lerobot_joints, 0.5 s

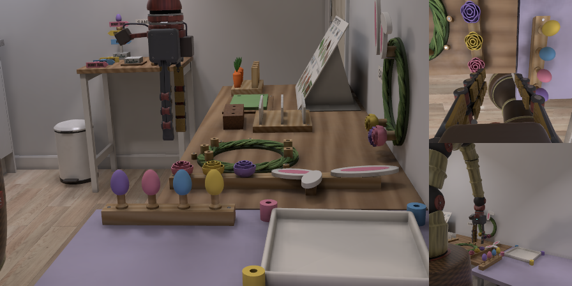R joints -11 14 32 103 -1 32 15, 515 88 945, -1 -2 -100, -6 -100 2, 54. Torso joints 278. Base. Camera 639 -946 1196, -4 96 -27, 100 3 -4
{"j1.pos": -10.6, "j2.pos": 13.5, "j3.pos": 31.6, "j4.pos": 103.2, "j5.pos": -1.3, "j6.pos": 32.4, "j7.pos": 15.3, "grip.pos": 41, "t1.pos": 278.0, "forward.pos": 0.0, "left.pos": 0.0, "turn_left.pos": 0.0}

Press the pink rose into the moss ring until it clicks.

{"j1.pos": -16.6, "j2.pos": 21.0, "j3.pos": 33.7, "j4.pos": 98.0, "j5.pos": 0.1, "j6.pos": 27.2, "j7.pos": 21.1, "grip.pos": 41, "t1.pos": 278.0, "forward.pos": -0.1, "left.pos": -0.1, "turn_left.pos": 0.0}
